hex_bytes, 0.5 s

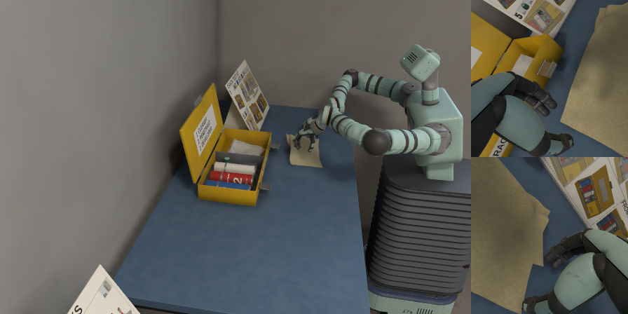R 387 922 1884, 7 98 17, -89 -2 46, 50, tips 12 8 104, 18 70 105, 4 71 105. L 308 859 1619, 0 100 0, 81 0 -58, 36, tips 13 -15 104, 18 -63 105, 3 -64 105. Base. Camera 946, 1 49 87, 100 -2 0

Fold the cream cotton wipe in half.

81580985E7F87DE7BC6068008008008008008008008008008008008008008008008EA800800800800800800800800800800800800
